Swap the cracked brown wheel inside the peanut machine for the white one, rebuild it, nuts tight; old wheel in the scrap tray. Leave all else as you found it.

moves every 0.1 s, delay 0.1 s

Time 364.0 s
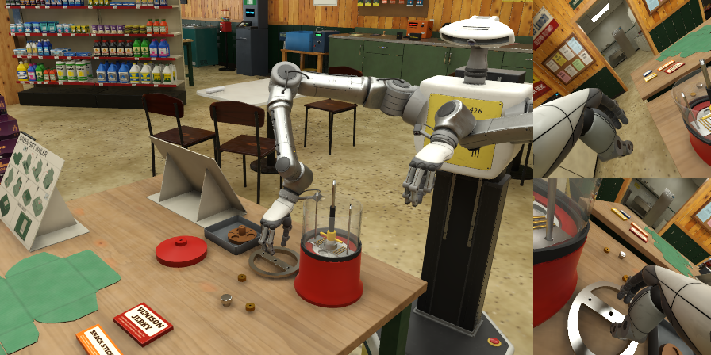C522 R504679558500600500427500432043t514521634i525581636m507581635r489543571e512563632 L590615497486598483561522576030t515473634i525427635m507426635r489456571e682553468

L531524462504496497500e543515493
L531524463504496497500e543515495
L531525463504496497500e540514498
L531525463504496497500e538512500
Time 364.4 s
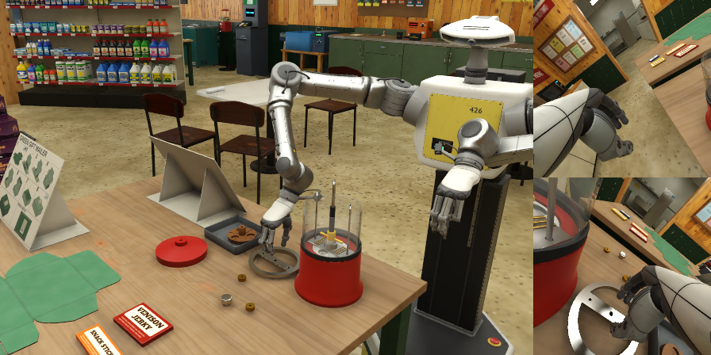C522 R504679558500600500427500432043t514521634i525581636m507581635r489543571e512563632 L602625482491599489558514581030t515473634i525427635m507426635r489456571e700559465

L531524462504496497500e536509502
L531524463505496497500e535508503
L530523464504496497500e529507504
L529523466504496497500
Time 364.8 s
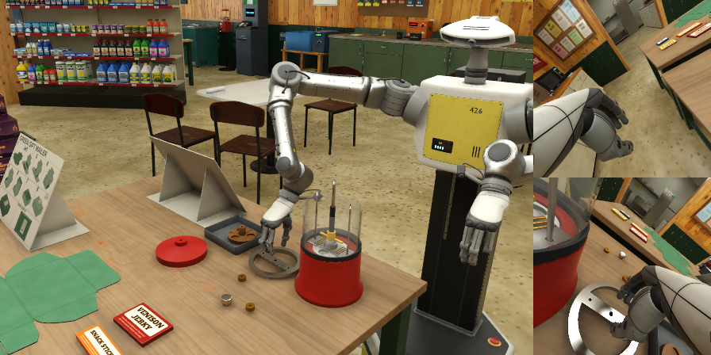C522 R504679558500600500427500432043t514521634i525581636m507581635r489543571e512563632 L615636467496600496553506584030t515473634i525427635m507426635r489456571e715562467

L524519471503496497500
L517513479502497498500
L511507487
L505503495
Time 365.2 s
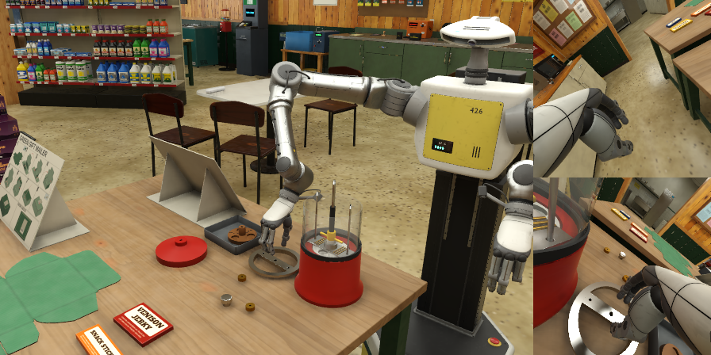C522 R504679558500600500427500432043t514521634i525581636m507581635r489543571e512563633 L623643456500600499550501587030t515473634i525427635m507426635r489456571e720563468

R501499501 L502500499500500500500
hold
hold
R498507499
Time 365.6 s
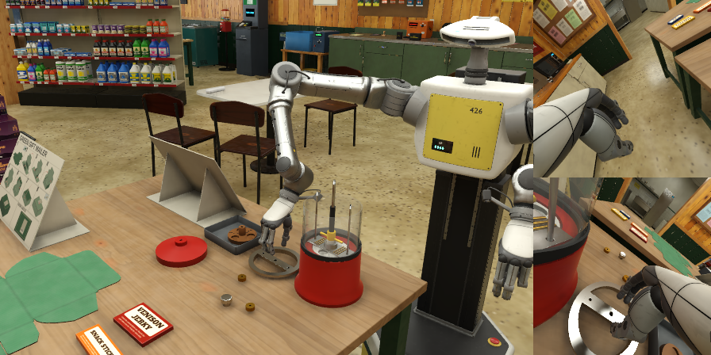C522 R504679558500600500427500432043t514521634i525581636m507581635r489543571e512563633 L624644455500600500550500587030t515473634i525427635m507426635r489456571e722564468

R496516498500501500500
R496522498
R498521499
R500517500
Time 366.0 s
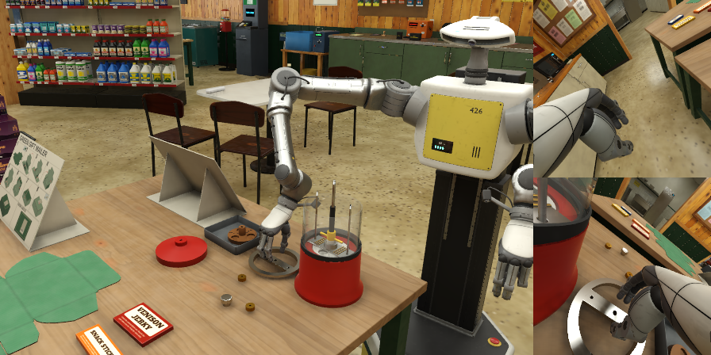C522 R502687557501600500426501433043t514521634i525581636m507581635r489543571e511569629 L624644455500600500550500587030t515473634i525427635m507426635r489456571e722564468

R501512501
hold
hold
R501499500
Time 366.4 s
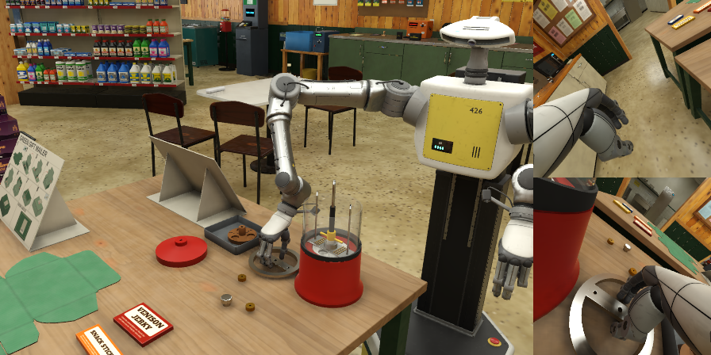C522 R502690557500600500426500433043t514521634i525581636m507581635r489543571e511572629 L624644455500600500550500587030t515473634i525427635m507426635r489456571e722564468

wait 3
R500499501
hold
R500499501
hold
hold
Rt501503500i500495499m500497500
Rt501505500i500494499m500495500
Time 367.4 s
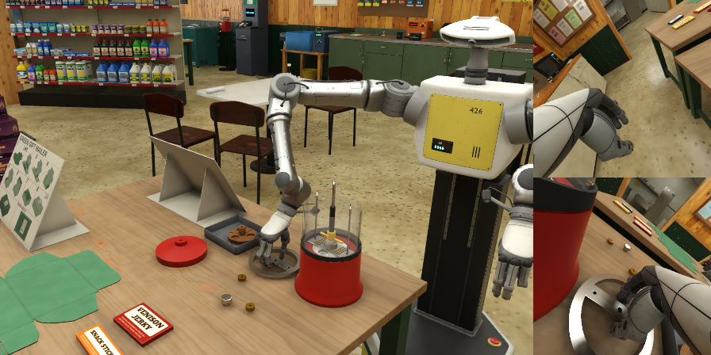C522 R502690557500600500426500433042t514521634i525580636m507580635r489543571e511572629 L624644455500600500550500587030t515473634i525427635m507426635r489456571e722564468

Ri500494500
Rt501504500i500496500m500495500
Rt500503500i500496500m500495500
Rt500503500i500495500m500495500
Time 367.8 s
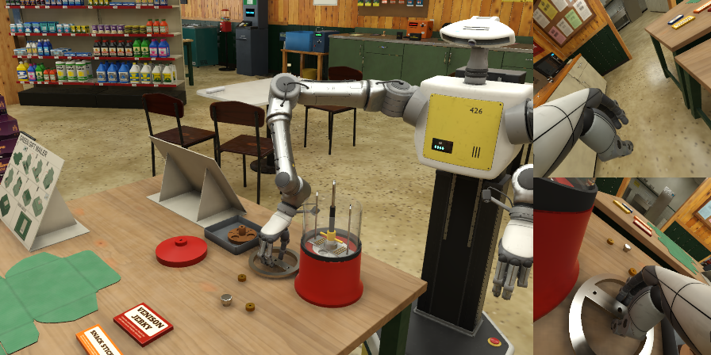C522 R502690557500600500426500433030t515527634i525573635m507573635r489543571e511572629 L624644455500600500550500587030t515473634i525427635m507426635r489456571e722564468

Rt501503500m500495500
Rt501504500i500499500m500495500
Ri500501500m500501500
Rt500505499i500496499m500497499
Rt501515496i499490498m500492497r500500497
Rt502525492i498486496m499486495
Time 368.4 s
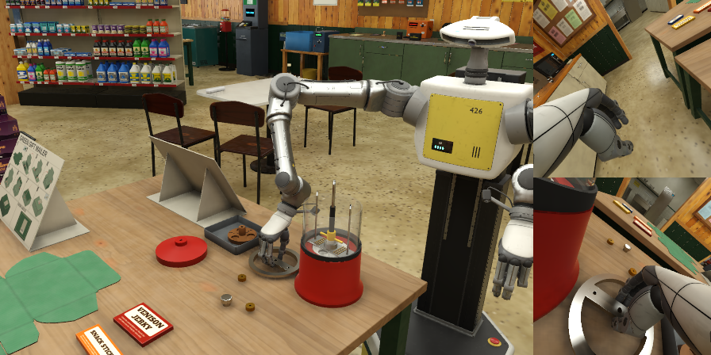C522 R502690557500600500426500433025t515530634i526571635m507571636r489543571e511572629 L624644455500600500550500587030t515473634i525427635m507426635r489456571e722564468

R501495500t502526491i498486496m499486494r500500497
R501487501t503528490i498485495m499486494r500500497e501489498
R500474500t503528490r500500497
R501462500t502527490r500500497
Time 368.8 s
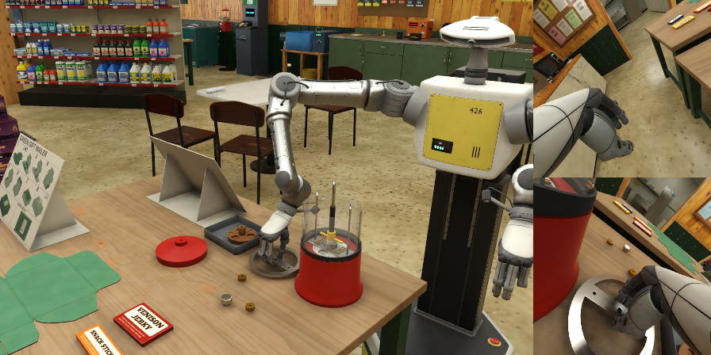C522 R502687557500600500426500433022t515531634i525569635m507569635r489543567e511568629 L624644455500600500550500587030t515473634i525427635m507426635r489456571e722564468

R502451500t502527490r500501497
R501445500t502527490r500501497
R502444500t502527490r500501497
R502444499t502527490r500501497e510464514
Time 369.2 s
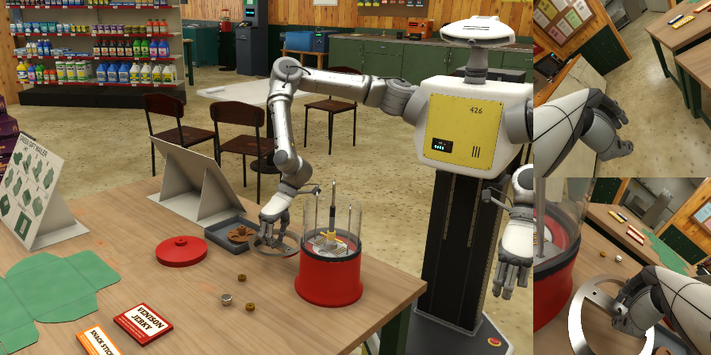C522 R502668557500600500426500433022t515531634i525569635m507569635r489544563e514554636 L624644455500600500550500587030t515473634i525427635m507426635r489456571e722564468

R502444499t502527490e511466514
R502443499t502527490r500501499e512469516
R502443499t502527490r500502499
R502444500t502527490
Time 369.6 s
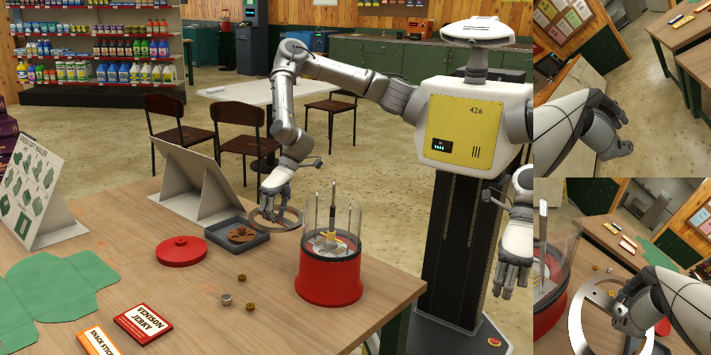C522 R503646556500600500426500433022t515531634i525569635m507569635r489545561e519541645 L624644455500600500550500587030t515473634i525427635m507426635r489456571e722564468

R502444500t502527490
R502444499t502527490
R504443498t502527490
R506444496t502527490e509485509
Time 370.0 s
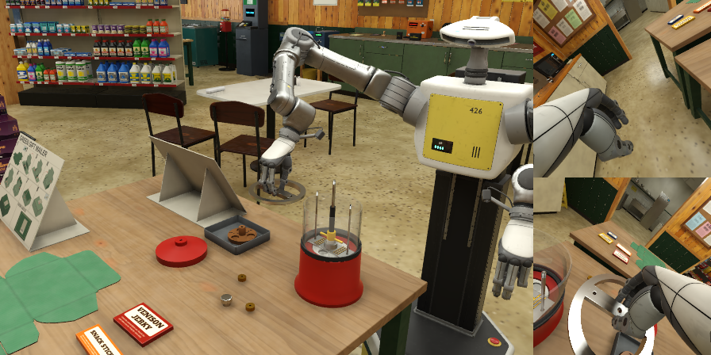C522 R503624556500600500426500433022t515531634i525569635m507569635r489547560e523535654 L624644455500600500550500587030t515473634i525427635m507426635r489456571e722564468

R513449490t502527490e508483499
R525459481t502527490e506481485
R535473474t502527490e505481471
R541485469t502527490e505481461
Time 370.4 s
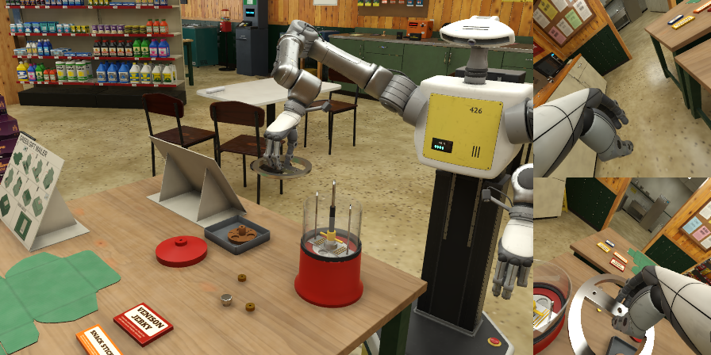C522 R510606551500600500426500432022t515531634i525569635m507569635r489547560e526528650 L624644455500600500550500587030t515473634i525427635m507426635r489456571e722564468

R543494467t501527491e505482455
R544498467t501527491e507483452
R543498469500499500500t501527490e509485453
R541498471t501527490e510488455
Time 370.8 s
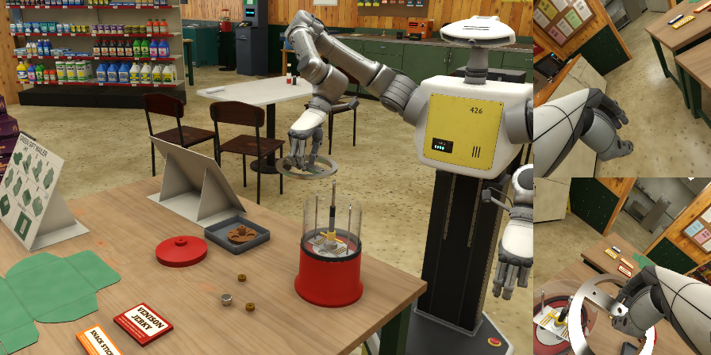C522 R527604537500600500426500432022t515531634i525569635m507569635r489547560e529520632 L624644455500600500550500587030t515473634i525427635m507426635r489456571e722564468

R534498476t501527490e510491462
R524499483t501527490
R514498491t501527490 L500499502
Rt501527490
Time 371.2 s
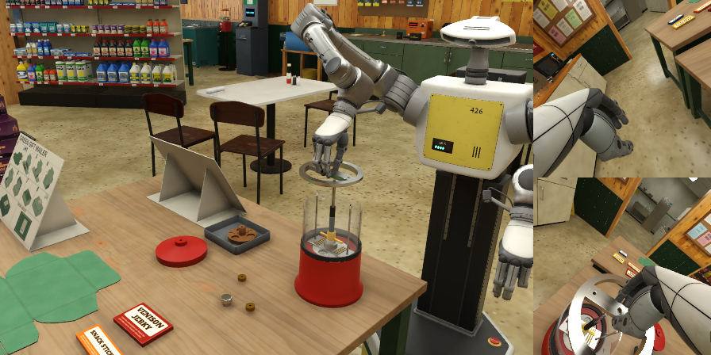C522 R540604527500600501427500432022t515531634i525569635m507569635r489547560e532517620 L624644454500600500550500587030t515473634i525427635m507426635r489456571e722564468

R501498501t501527490
Rt501527490
Rt501527490
Rt501527490
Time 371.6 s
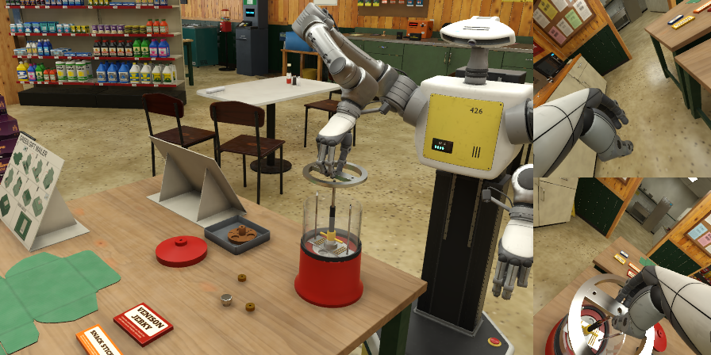C522 R541604527500600500427500432022t515531634i525569635m507569635r489547560e532517620 L624644455500600500550500587030t515473634i525427635m507426635r489456571e722564468

Rt501527490
Rt501527490
Rt501527490
Rt501527490
Rt501527490
R500498502t501527490
Rt501527490
Rt501527490
R501499502t501527490
Rt500527490
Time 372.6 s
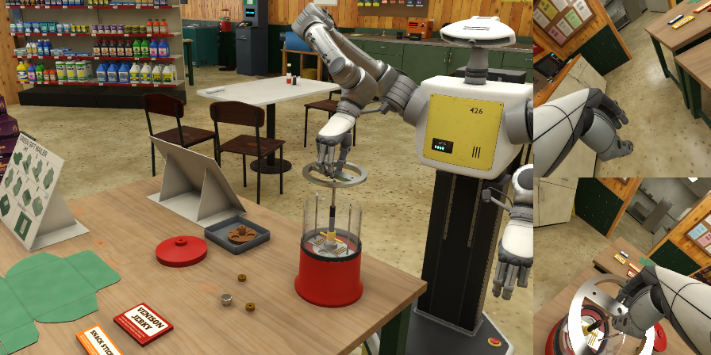C522 R540604527500600500427500432022t515531634i525569635m507569635r489547560e532517620 L624644455500600500550500587030t515473634i525427635m507426635r489456571e722564468

Rt500527490
R500500501499500500500t500527490
R501502501t500527490
R501504502499500500500t500527490
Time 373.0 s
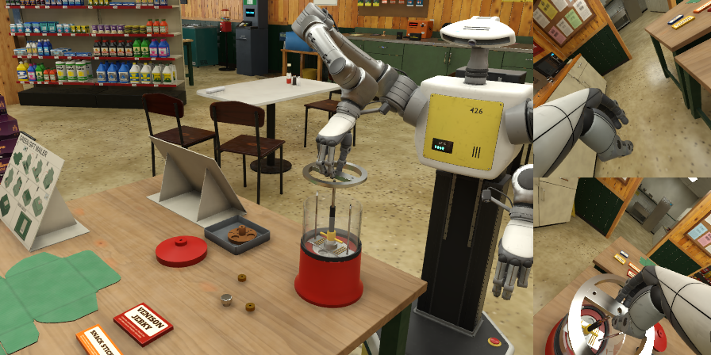C522 R540604527500600500427500432022t515531634i525569635m507569635r489547560e532518620 L624644455500600500550500587030t515473634i525427635m507426635r489456571e722564468

R501504502t500527490
R501504502499500500500t500527490
R501504501t500527490
R501504501t500527490
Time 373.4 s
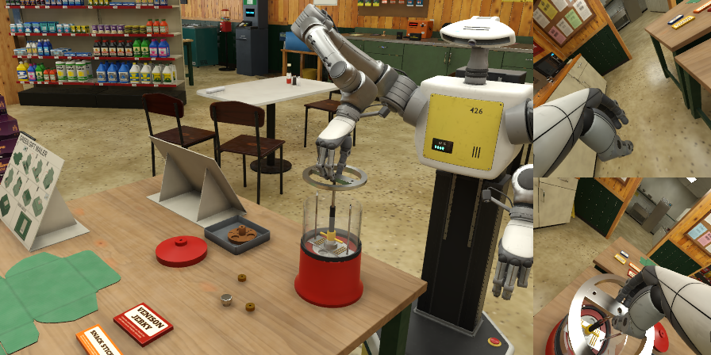C522 R541607527500600499427499432022t515531634i525569635m507569635r489547560e531518620 L624644455500600500550500587030t515473634i525427635m507426635r489456571e722564468

R501504501t500527490
R501504502t500527490
R500503502t500527490
R500501501t500527490
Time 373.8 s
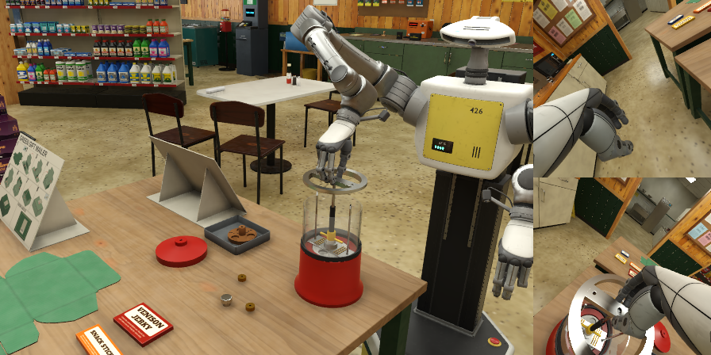C522 R541609527500600499427499432022t515531634i525569635m507569635r489547560e531519619 L624644455500600500550500587030t515473634i525427635m507426635r489456571e722564468

Rt500527490
Rt500527490
Rt500527490
R501500502t500527490
R501510502t500527490
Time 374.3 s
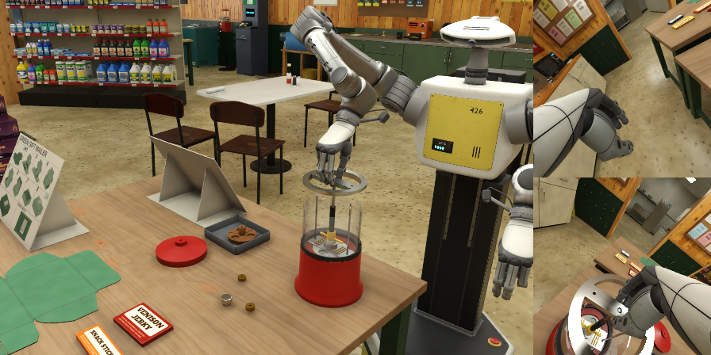C522 R541610527500600499427499432022t515531634i525569635m507569635r489547560e531519618 L624644455500600500550500587030t515473634i525427635m507426635r489456571e722564468

R500521502t500527490
R500524501t500527491e497509486
R501520501t499527491e498507488
R501511501t499527490e498505492
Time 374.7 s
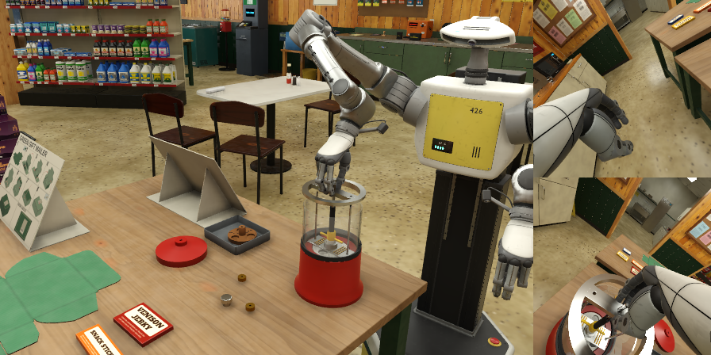C522 R541619527500600499427499432022t515531634i525569635m507569635r489547560e530522614 L624644455500600500550500587030t515473634i525427635m507426635r489456571e722564468

R501503502t499527490e499503496
Rt499527490e499501499
Rt499527490
R500499501t499527490
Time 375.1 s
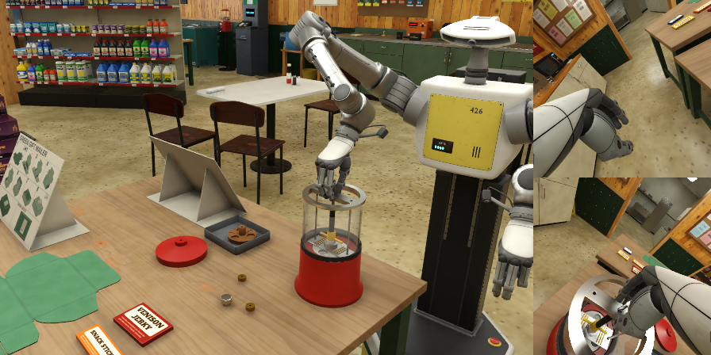C522 R541620527500600499427499432022t515531634i525569635m507569635r489547560e530523614 L624644455500600500550500587030t515473634i525427635m507426635r489456571e722564468

R500501501t499527490
R500503501t499527490
R500504502t499527490
R501504502t499527490
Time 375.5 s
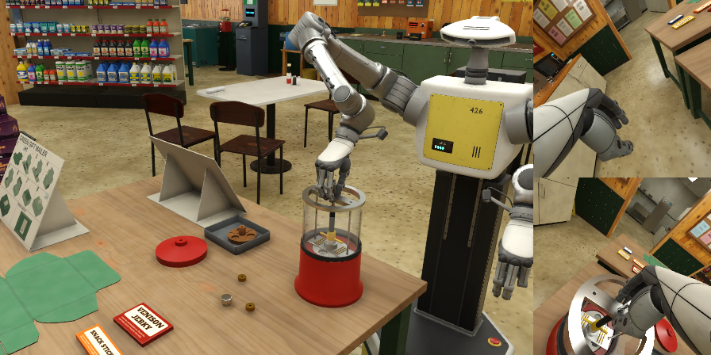C522 R541621527500600499427499432022t515531634i525569635m507569635r489547560e529523613 L624644455500600500550500587030t515473634i525427635m507426635r489456571e722564468

R501504501t499527490
R501503501t499527490
R500503501t499527490
R500504502t499527490
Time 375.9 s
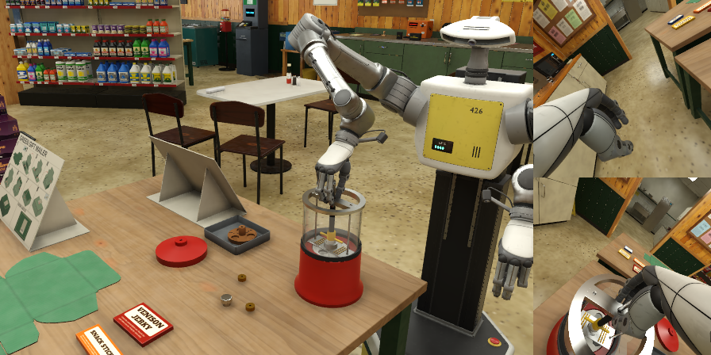C522 R541624527500600499427499432022t515531634i525569635m507569635r489547560e529525612 L624644455500600500550500587030t515473634i525427635m507426635r489456571e722564468

R500504502t499527490
R501504501t499527490
R501504501t499527490
R501504501t499526491
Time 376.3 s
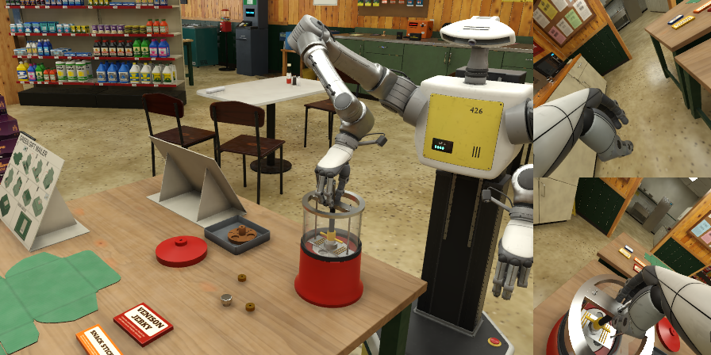C522 R541626527500600499427499432022t515531634i525569635m507569635r489547560e528526611 L624644455500600500550500587030t515473634i525427635m507426635r489456571e722564468

R500502502t499527490
R500502502t499527490
Rt499527491
Rt498527491
R500499501t498527491
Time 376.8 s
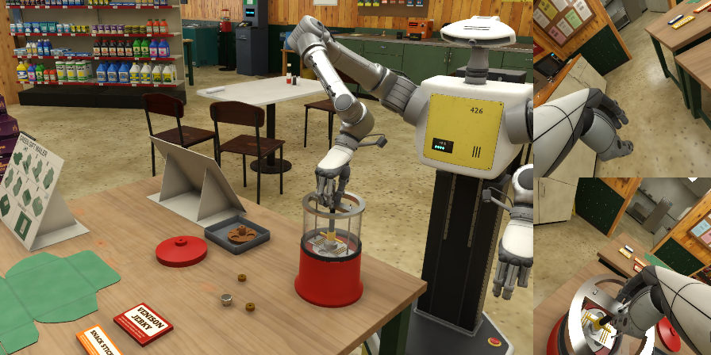C522 R541626527500600498427499432022t515531634i525569635m507569635r489547560e528526611 L624644455500600500550500587030t515473634i525427635m507426635r489456571e722564468

Rt498527491
Rt498527490
Rt498527491
R500498501t498527491m500487495
Rt498527491
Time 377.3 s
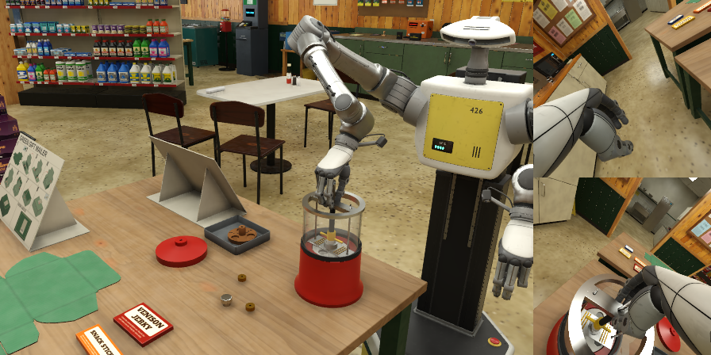C522 R541626527500600499427499432022t515530634i525569635m507569635r489547560e528526611 L624644455500600500550500587030t515473634i525427635m507426635r489456571e722564468

Rt498527490
Rt498527490
Rt498526491i498486496
R501500502t499513497i499493498m499494498
Rt500499500i500500499m500499500
Ri500501500m500501500
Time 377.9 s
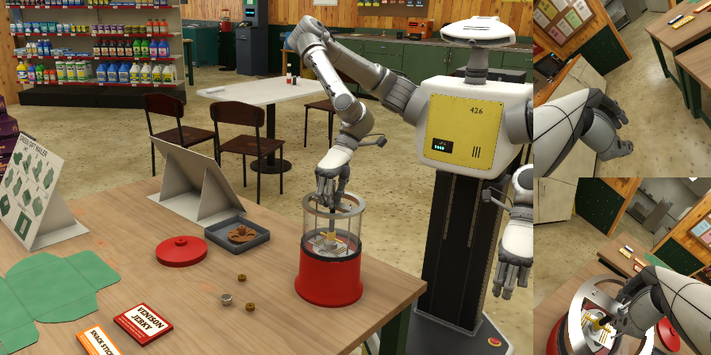C522 R541626527500600498427499432023t515530634i526569636m507569636r489547560e528526611 L624644455500600500550500587030t515473634i525427635m507426635r489456571e722564468

Rt500499500
Ri500501500m500501500
R500499501t500499500i500501500m500501500
Rt499495500i500505500m500506500r500499501
Rt499492500i500509500m500510499r500498505
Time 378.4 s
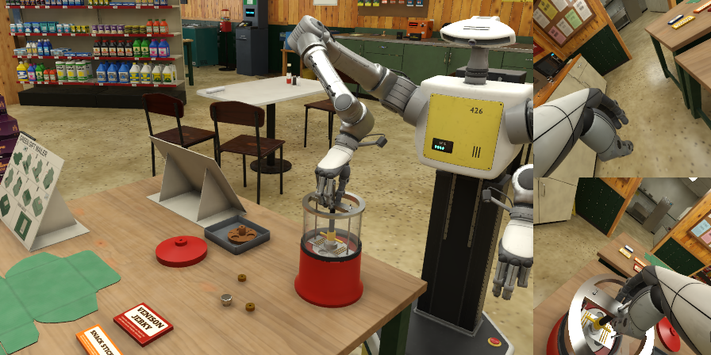C522 R541626527500600499427499432028t515528634i526572635m508572636r489547560e528526611 L624644455500600500550500587030t515473634i525427635m507426635r489456571e722564468

Rr500497507
Rt499497500m499504500r500497507
Rr500499506
Rr500500504
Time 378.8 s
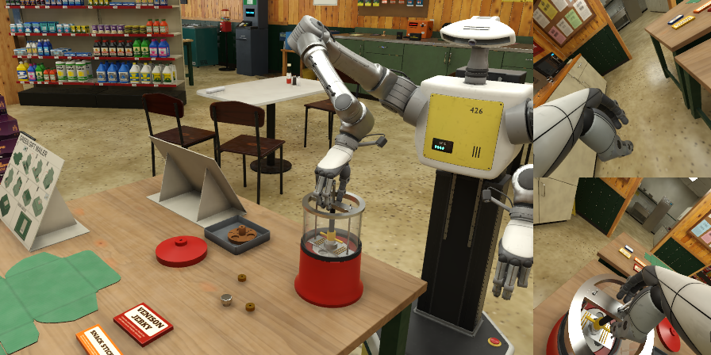C522 R541626527500600499427499432044t514521634i526580635m507581635r489543568e528526611 L624644455500600500550500587030t515473634i525427635m507426635r489456571e722564468

R501496502
R501490502
R500479502r500500501
R500469501
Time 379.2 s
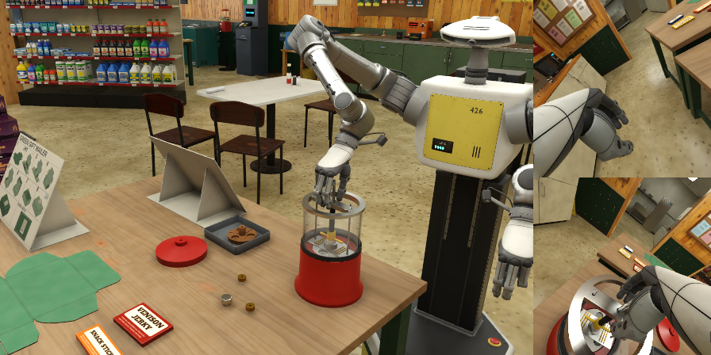C522 R541624527500600499427499432043t514521634i526580635m507580635r489544571e529525612 L624644455500600500550500587030t515473634i525427635m507426635r489456571e722564468

R500462501
R501461501
R501467502500500499500e505489513
R500477501
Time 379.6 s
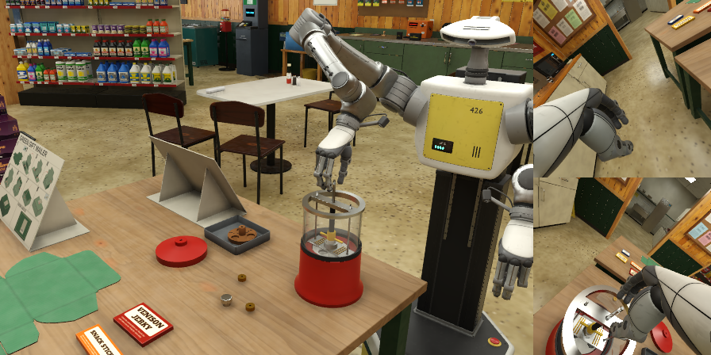C522 R541609527500600498427499432043t514521634i526580635m507580635r489544571e531519620 L624644455500600500550500587030t515473634i525427635m507426635r489456571e722564468

R500487501
R500494501
hold
hold
